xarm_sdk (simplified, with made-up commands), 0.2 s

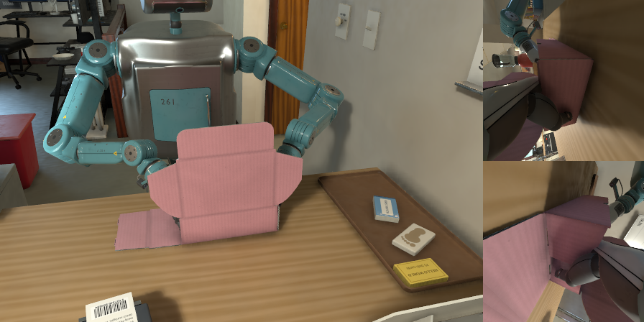R 626 -24 28, 81 -4 -58, 2 100 -5, 0, tips 18 46 123, 23 59 124, 3 55 125. L 613 201 38, 70 0 -71, -2 100 -1, 4, tips 15 -39 122, 20 -58 123, 4 -59 123. Base. Camera 1363 -26 593, -87 17 -47, 18 98 1
right.set_servo_cartesian([626.0, -24.4, 27.6, -175.4, 54.4, -177.4])
right.set_gripper_position(0)
right.move_thumb(18.0, 46.0, 122.5)
right.move_index(23.3, 58.5, 124.2)
right.move_middle(3.4, 55.4, 124.6)
left.set_servo_cartesian([613.2, 201.0, 38.0, -179.3, 44.6, -178.6])
left.set_gripper_position(32)
left.move_thumb(15.2, -39.5, 122.2)
left.move_index(19.6, -57.6, 122.6)
left.move_middle(4.4, -58.6, 123.4)
base.move(0.0, 0.0, 0.0)

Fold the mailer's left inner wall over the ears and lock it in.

right.set_servo_cartesian([625.4, -23.4, 21.5, -174.7, 54.9, -176.6])
right.move_thumb(17.0, 75.0, 105.5)
right.move_index(20.1, 39.3, 115.3)
right.move_middle(4.1, 48.9, 121.5)
left.set_servo_cartesian([613.5, 199.0, 38.2, -178.8, 45.0, -178.6])
left.set_gripper_position(0)
left.move_thumb(19.1, -67.8, 107.6)
left.move_index(19.8, -43.9, 116.7)
left.move_middle(4.7, -51.8, 119.7)
base.move(0.0, 0.1, 0.0)
